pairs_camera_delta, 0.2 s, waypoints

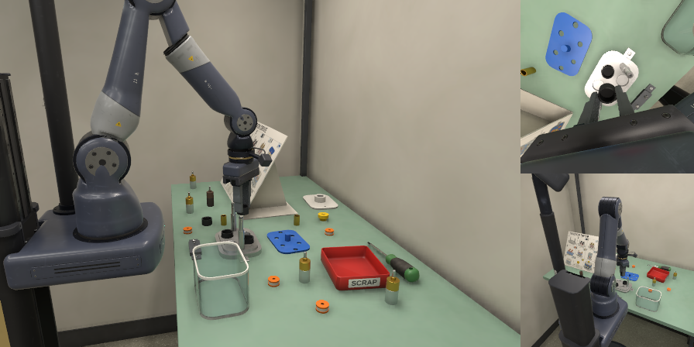R -47 84 971, 1 96 27, -45 25 -86, 31. Base. Camera 1276, 0 -96 -27

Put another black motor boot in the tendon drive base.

position x=-30 y=+24 z=-16 rotation rx=+0.1 ry=+3.6 rz=+1.7 grip=-31 | base forward=+0 left=+0 turn_left=+0.0
